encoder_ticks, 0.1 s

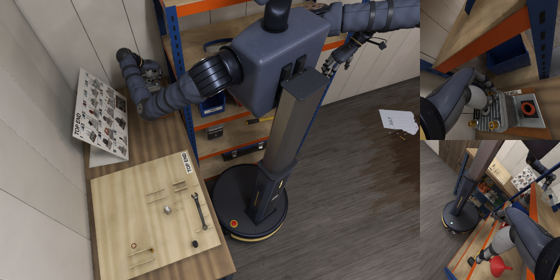R joints 72 143 -118 115 124 -70 -132, 18 -467 242, 0 0 -100, 13 99 0, 96, tips 15 -12 123, 21 106 124, 4 106 125, -13 107 122, -28 104 102. L joints 38 30 -26 72 75 -88 -73, 557 226 191, 0 0 -100, -5 100 0, 4, tips 15 -35 124, 23 -52 124, 7 -56 125, -10 -43 56, -22 -42 51. Torso joints 931. Base. Camera -430 560 1135, 47 -30 -83, -59 -81 -4
2868,3674,708,3361,3454,1254,548,96,15,-12,123,21,106,124,4,106,125,-13,107,122,-28,104,102,2478,2389,1757,2867,2896,1042,1216,4,15,-35,124,23,-52,124,7,-56,125,-10,-43,56,-22,-42,51,931,0,0,2048

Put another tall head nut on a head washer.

2867,3674,709,3362,3454,1254,549,96,15,-12,123,21,106,124,4,106,125,-13,107,122,-28,104,102,2573,2353,1688,2726,2927,924,971,0,13,-52,118,22,-47,123,6,-43,118,-10,-43,56,-22,-42,51,931,0,0,2048
